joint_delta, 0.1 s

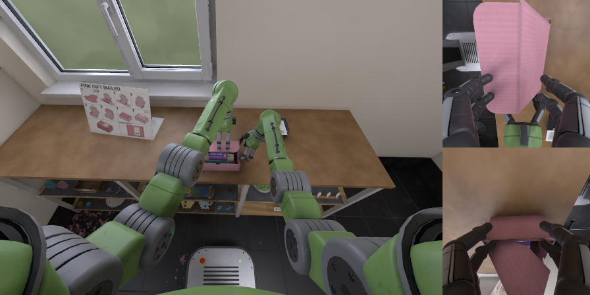R joints 1 22 33 37 56 -110 -142, 609 -116 883, 2 36 -93, -100 5 0, 79, tips 18 -48 146, 18 48 146, -18 51 145, -18 -45 146. L joints -22 31 52 16 45 -126 -116, 595 -13 1004, -4 0 -100, 100 -4 -4, 80, tips 19 48 147, 18 -48 147, -18 -48 147, -18 48 146. Torso joints 786. Base. Head 0 54. Camera 102 -2 1623, 58 0 -81, 0 -100 0

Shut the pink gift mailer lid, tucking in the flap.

R493505479496479523488501i500500500m500493503r500493502 L498479494513489519490499t500500500i500500500m500500500r500501500 T499 B500500500
